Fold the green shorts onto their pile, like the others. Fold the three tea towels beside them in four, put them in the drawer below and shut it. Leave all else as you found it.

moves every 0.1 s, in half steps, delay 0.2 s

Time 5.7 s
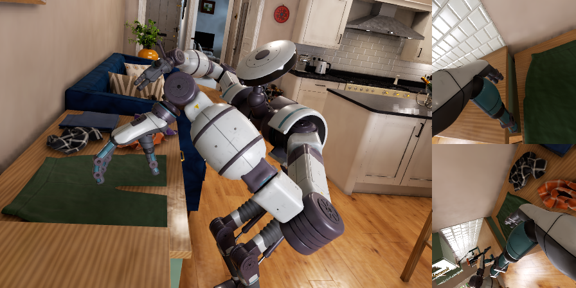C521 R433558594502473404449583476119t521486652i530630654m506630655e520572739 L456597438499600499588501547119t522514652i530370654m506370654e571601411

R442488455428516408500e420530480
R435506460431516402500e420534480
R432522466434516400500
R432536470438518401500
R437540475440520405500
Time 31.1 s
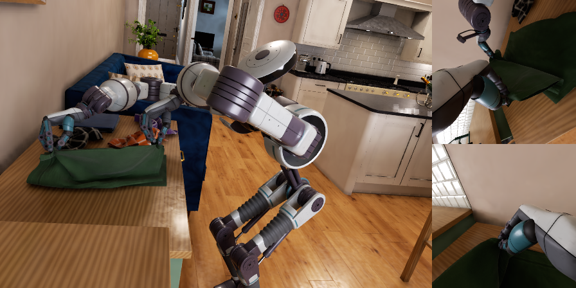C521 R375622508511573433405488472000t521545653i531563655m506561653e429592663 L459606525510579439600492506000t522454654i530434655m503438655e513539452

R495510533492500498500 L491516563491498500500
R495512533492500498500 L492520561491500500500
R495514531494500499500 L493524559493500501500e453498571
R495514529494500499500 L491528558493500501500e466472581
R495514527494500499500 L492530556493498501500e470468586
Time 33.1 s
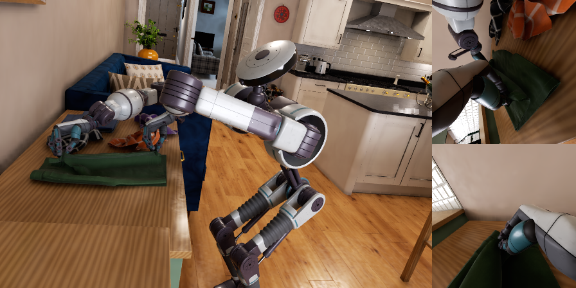C521 R372637531512564424404487474000t521545653i531563655m506561653e439600683 L452633568511568428599493509000t522454654i530434655m503438655e479555502

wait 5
R497506505 L501508507
R496510509 L500516513
R495514513 L499522520
R495514513 L499520520
R495514513e504496506 L499520520499500502500
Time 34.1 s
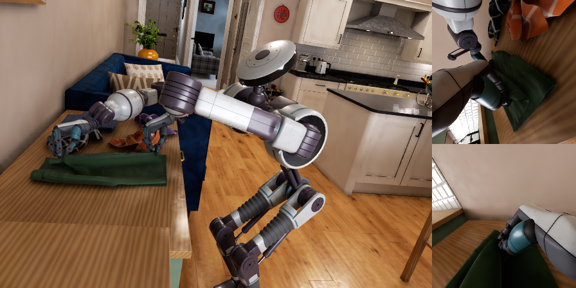C521 R371639533512564424404487474000t521545653i531563655m506561653e440601684 L452636571511568428599493509000t522454654i530434655m503438655e478557504

R495510511e504494506 L498518517
R496506507e504498506 L501512512
Re501500503
hold
hold
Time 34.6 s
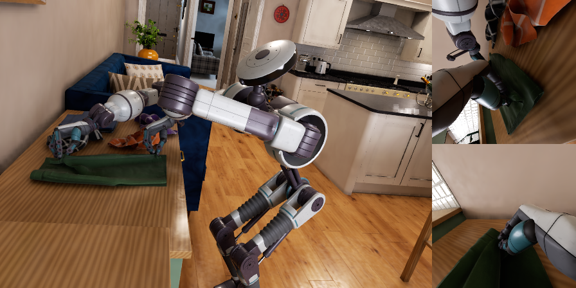C521 R371642535512564424404487474000t521545653i531563655m506561653e440600685 L452639574511568428599494509000t522454654i530434655m503438655e476559508

hold
R499500502t504536484i497475488m500494496 Lt504462483i498525488m504511494
Rt502519492i499491495m500505499 L499498502t502480492i499510495m503501497
R498498504t500494499i499514500m500520502 L500498504t499506498i499486500m501484500
R497496505t500482500i499523500m500525502 L502496505t499519499i499480500m501479500
R496496507t500478501i498522500m500523502 L501496507t499522500i500478499m502482499
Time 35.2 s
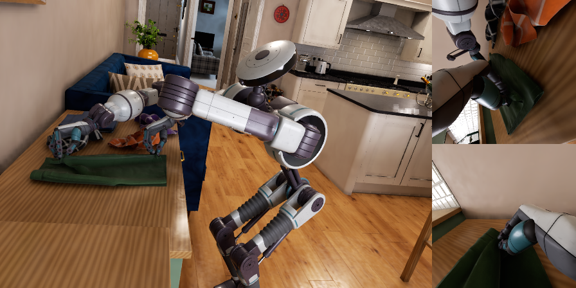C521 R371641535512564424404487474000t521546653i531565655m506565652e440600685 L452639574511568428599494509000t523453653i531433655m505435655e476559509

R496498507t500485501i499516500m500511501 L501496507t499516501i500486499m501486500
R496498507t500495500i500505499m500503500 L501496507t500505500i500495499m500493500
R497498505 L502496505m500497500
R498496504t500501500 L500496504t500499500i500501500
R499498502
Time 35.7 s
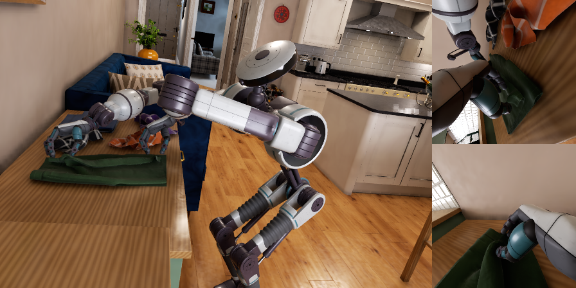C521 R370641537512564424404487474041t521527653i530588654m506589654e441599687 L452638575511568428599494509042t522473653i530411654m506411654e476559510

Le501494503
hold
hold
L502500501501500498500
hold
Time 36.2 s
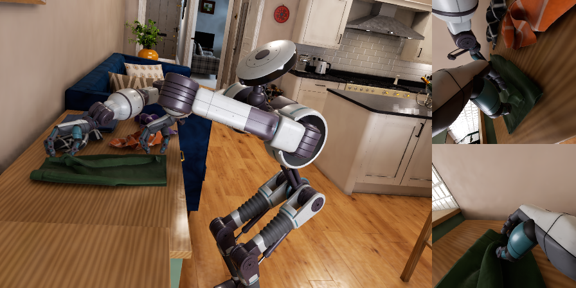C521 R370640537512564424404487474041t521528653i530588654m506589654e441599687 L452638576511568428599494509041t521472653i530411654m506412654e476558510

L500500500
R500496504 L498498504
R498488513 L498492513
R495476522 L497482523e501484521
R495464533498502499500 L495472536e503472535
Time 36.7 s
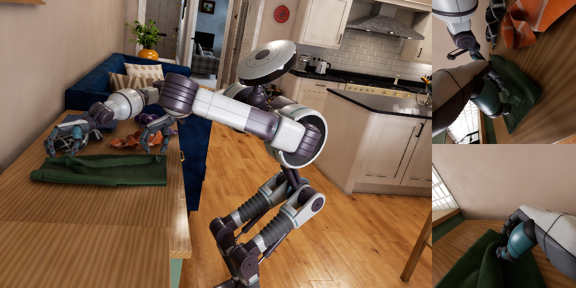C521 R369640538512564424404487474041t521528653i530588654m506589654e441598687 L452637576512568428599493509040t521472653i530411654m506412654e476558511

R494454544 L495464542e503470538
R492448552 L494458544e504472540
R493448555504500502500 L493454537502500501500e506472528
R494446553510500503500 L495454520508500502500e509472500
R496448547519500503500 L498454504517500502500
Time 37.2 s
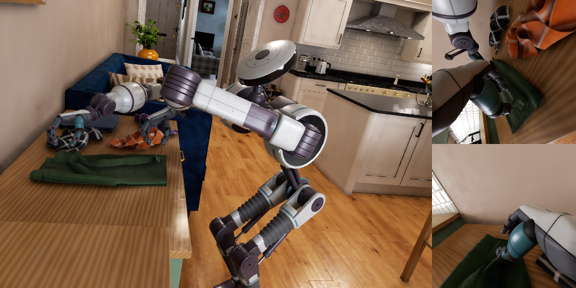C521 R368629548511564424404487475041t521528653i530588654m506589654e447592695 L451629586512568428599493509040t521472653i530411654m506412654e477551520

R501450543525500504500 L498454495523500503500e512482450
R505452543529500505500 L496454491525500504500e521462450
R512452544530500504500 L494456495527500505500e525454450
R517454547531500505500 L495456497527498505500e521472445
R520456544531498505500 L494456495527498505500e519484440
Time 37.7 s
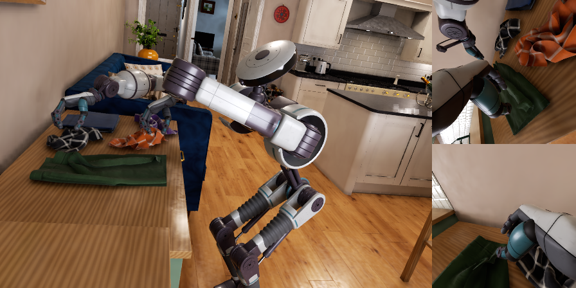C521 R368616562509579440405489472040t521528653i530588654m506589654e450586700 L449616587509581443600495508040t521472653i530411654m506411654e481543509

R522462540530498504500 L489462490527500505500e525474446
R521468533528500503500 L488464492525500504500e529466452
R520474528523500503500 L493472496521500502500e521480463
R517482520517500502500 L495480497515500501500e511498470
R511490514513500502500 L495488497508500502500
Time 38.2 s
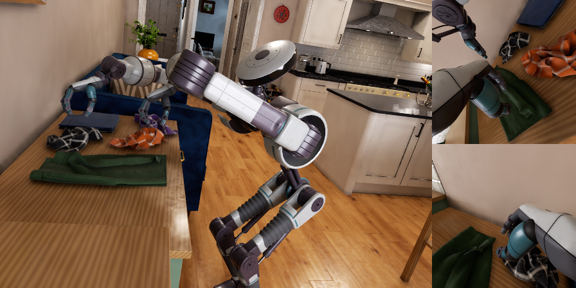C521 R374606574505592461405493470040t521528653i530588654m506589654e452580702 L447607587506592462600496507040t521472653i530411654m506411654e487537496

L496494498504500500500
R500498500
hold
hold
R499498506 L498500486504498502500t500504500i500496500m500496500
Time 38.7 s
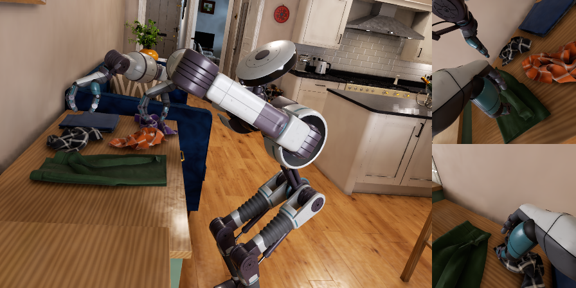C521 R375605576505594466405494469040t521528653i530588654m506589654e452580702 L447605587506594467600496507040t521472653i530411654m506411654e488537493

R497496514503500499500 L495502470507496504500t500508500i500493500m500493500
R496494525507502499500 L492502449513494506500t500510500i500490500m500490500
R495492533509504500500 L489504434519490507500t500511500i500489500m500489500
R494490539511504501500 L486506421522488509500t500511500i500489500m500489500
R494490544513504500500 L482510415524488510500t500512500i500489500m500489500e543538392
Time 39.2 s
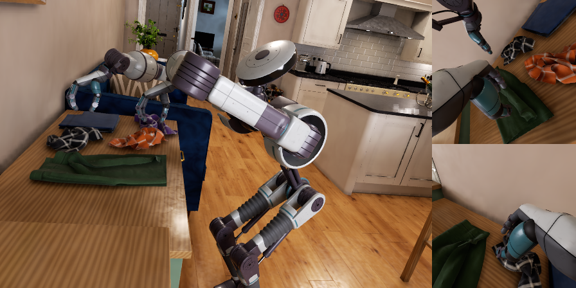C521 R374604580505595469405495470040t521528653i530588654m506589654e453579703 L445605580504596473599499510057t521480653i530403654m506403654e491541481

R492492547513504500500 L480512416526488511500t500512500i500489500m500489500e549540393
R492490547513504500500 L478516419526488511500t500512500i500489500m500489500e550548400
R493490546512504499500 L477520426526488511500t500511500i500489500m500489500e550552409
R494492544513504497500 L474522431526488511500t500511500i500490500m500489500
R492492543513504500500 L473524437526488511500t500511499i500489500m500489500
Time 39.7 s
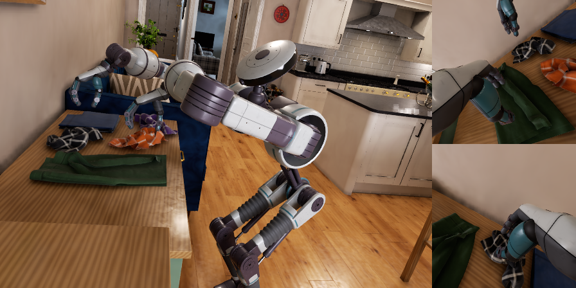C521 R372601593503598480404498474040t521528653i530588654m506589654e456578706 L439609558495600498597505522096t521500653i530383654m506384654e504553454

R492492543513504500500 L472530444524488510500t500510499i500493500m500489500
R493492541513502502500 L472542448524490510500i500494499m500493500
R495492542513500502500 L469554451522492509500e541568449
R495492540513500502500 L467568454522492509500e538574456
R495492538512500504500 L465576458522492509500e534582463
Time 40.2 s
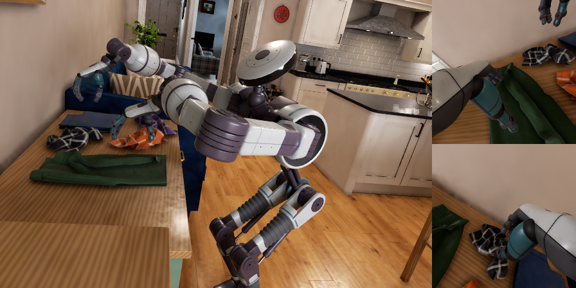C521 R370599605503600491403500476040t521528653i530588654m506589654e458578708 L431618544486597519594507533119t521513652i530371654m506370654e515570438

R494498535510500503500 L468584466521492508500e529588470
R493494528508500502500 L471574472519492507500e527574478
R497496523506500501500 L480560481513494506500
R499496515506500501500 L486542488509496504500
R500498509 L491522496
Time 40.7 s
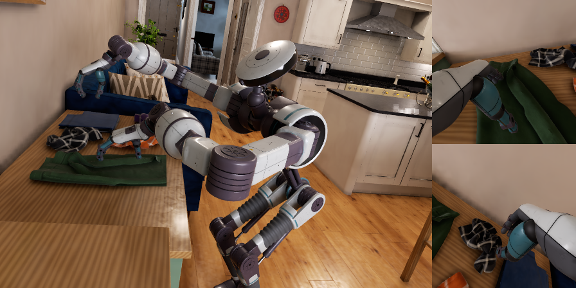C521 R369598613501600498403500476040t521528653i530588654m506589654e460578710 L424636536479592533592506539119t521514652i530370653m506370654e522589430

L496508498
hold
hold
R500500500 L500500500
L500504500
L500508500
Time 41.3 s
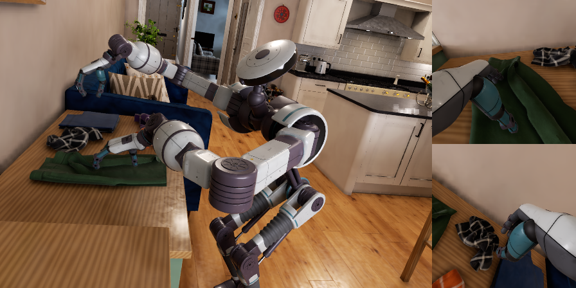C521 R369597615500600500403500476040t521528653i530588654m506589654e460578710 L422640535477591536591507541119t521514652i530370653m506370654e523592430

L500510500
L500508500502500501500
L500508500
L500510500
L500510500
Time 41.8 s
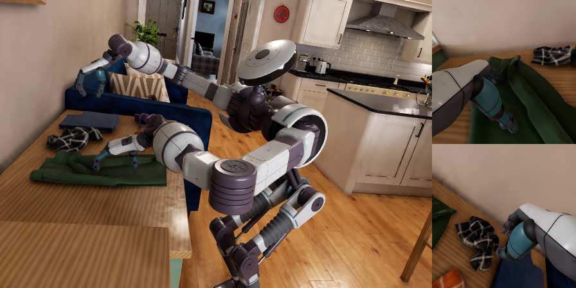C521 R369597615500600500403500476040t521528653i530588654m506589654e460578710 L422642535477590536591507541119t521514652i530370653m506370654e523594430

L499510502
L500508500
L500508500e501500498
L500510500e497498501
Re502498501 L500510500
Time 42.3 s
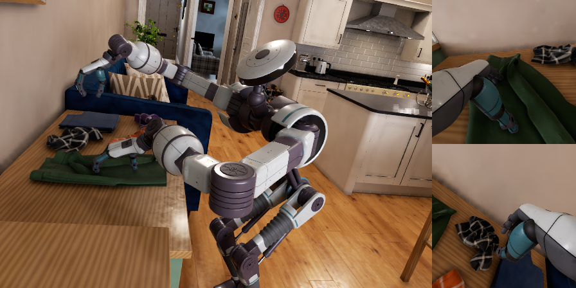C521 R369597615500600500403500476040t521528653i530588654m506589654e460578710 L422644535477590536591507541119t521514652i530370653m506370654e523596430

L500510500
L500508500
L500510500
L500508500
L500500500
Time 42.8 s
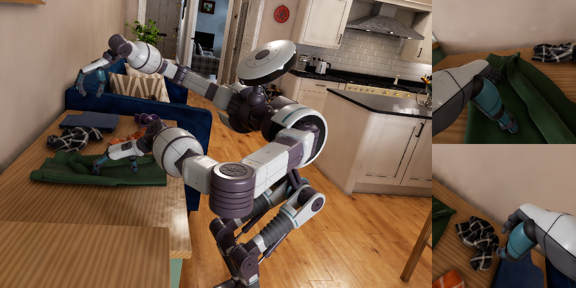C521 R369597615500600500403500476040t521528653i530588654m506589654e460577710 L422646535477590536591507541119t521514652i530370653m506370654e523596430

hold
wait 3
Lm499500501
L499500502
L499498506500502500500
L496496512
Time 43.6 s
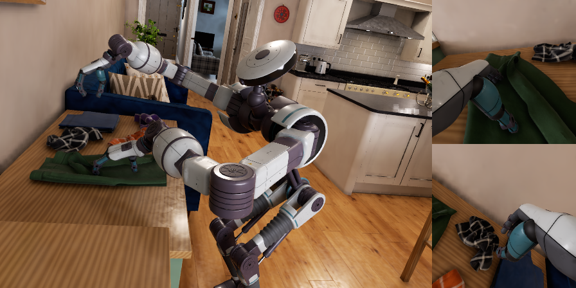C521 R369597615500600500403500476040t521528653i530588654m506589654e460577710 L422646535477590536591507541119t521514652i530370653m506369655e523596430

L495498520t501500500
L493498528
L492500534
L492500538m501500499e467498526
L491500540e467498526
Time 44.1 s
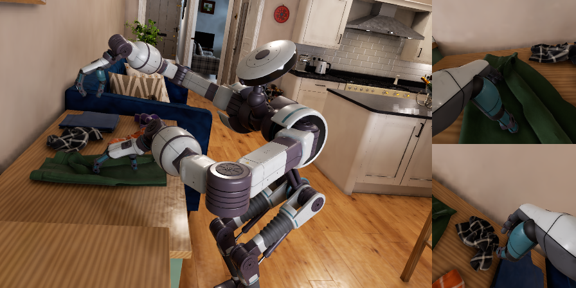C521 R369597615500600500403500476040t521528653i530588654m506589654e460577710 L421646540477590536591507540119t522514652i530370653m505369655e519597434

L491500540e465498529
L490500542
L490500542
L491498540
L491498540
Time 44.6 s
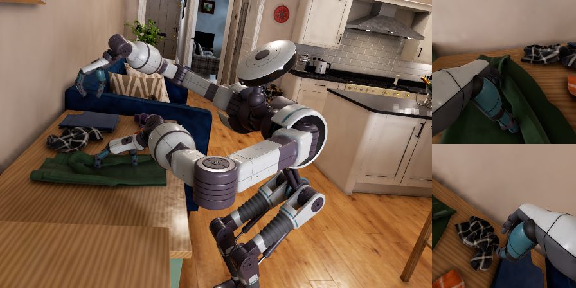C521 R369597615500600500403500476040t521528653i530588654m506589654e460578709 L418646551477590536591507540119t522514652i530370653m506369654e510597441

L491498540e471500530
L491498540e471496530
L491498536e475498528
L493500532e477500524
L493498523
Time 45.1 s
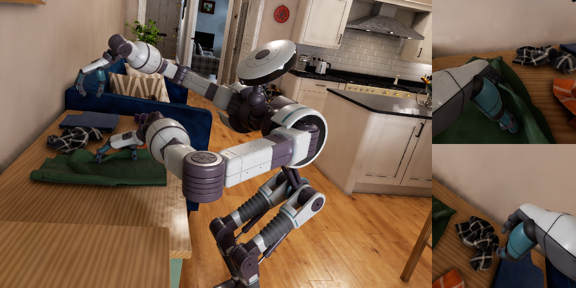C521 R369597615500600500403500476040t521528653i530588654m506589654e460577710 L416645561477590536591507540119t522514652i530370653m506369654e502597449

L496498516
hold
L499498502
L500500500
hold
